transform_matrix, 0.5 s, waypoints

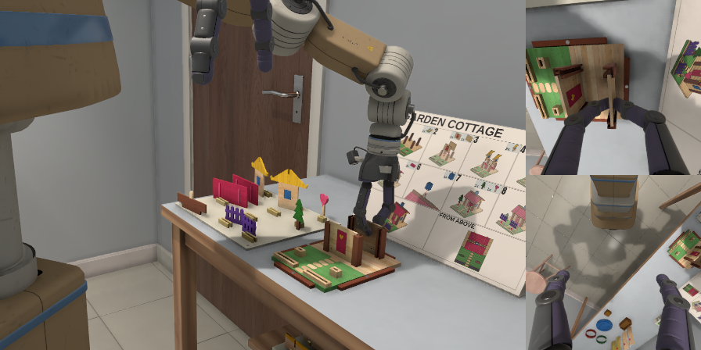R 346 10 385, 0 0 -100, 0 100 0, 126, tips 0 -74 146, 0 74 147. L 422 499 51, -4 -7 -100, 57 82 -8, 0, tips 0 5 143, 0 -8 145. Base. Camera 536 -445 417, -32 91 -28, 94 34 3
right matrix: -1.000 0.000 -0.001 0.346 0.000 1.000 -0.002 0.010 0.001 -0.002 -1.000 0.385; gripper: 0.126; thumb: 0.000 -0.074 0.146; index: 0.000 0.074 0.147
left matrix: -0.822 0.568 -0.044 0.422 0.570 0.819 -0.065 0.499 -0.001 -0.078 -0.997 0.051; gripper: 0.000; thumb: 0.000 0.005 0.143; index: 0.000 -0.008 0.145
base: 0.000 0.000 0.000

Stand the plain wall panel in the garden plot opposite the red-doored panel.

right matrix: -1.000 0.000 -0.002 0.347 0.000 1.000 -0.003 0.012 0.002 -0.003 -1.000 0.385
left matrix: -0.822 0.568 -0.045 0.423 0.570 0.819 -0.066 0.500 -0.001 -0.080 -0.997 0.049; gripper: 0.003; thumb: 0.000 0.009 0.144; index: 0.000 -0.011 0.146
